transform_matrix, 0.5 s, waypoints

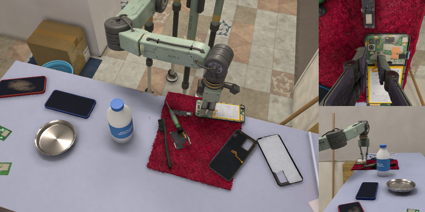R 496 483 51, 0 0 -100, -86 -51 0, 16. Camera 1045 717 886, -44 -36 -82, -64 76 1
matrix: 0.512 -0.859 0.001 0.496 -0.859 -0.512 0.004 0.483 -0.003 -0.003 -1.000 0.051; gripper: 0.016

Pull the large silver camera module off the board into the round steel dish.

matrix: 0.512 -0.858 0.019 0.500 -0.859 -0.512 0.006 0.476 0.004 -0.019 -1.000 0.036
